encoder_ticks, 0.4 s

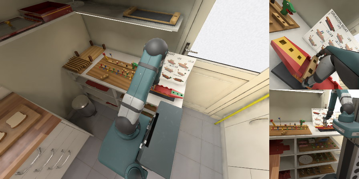R joints 94 43 120 -22 -5, 40 -516 903, -5 -3 -100, 1 -100 3, 61, tips 15 -4 124, 15 99 125, 6 45 63. Torso joints 730. Base. Head -65 55. Camera -30 108 1670, 24 -52 -82, -91 -42 0
3113,2536,3416,1797,1992,61,15,-4,124,15,99,125,6,45,63,730,0,0,2048,1309,2675

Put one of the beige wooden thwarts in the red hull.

3112,2537,3400,1837,1992,46,16,16,126,16,82,128,6,45,63,730,0,0,2048,1309,2675
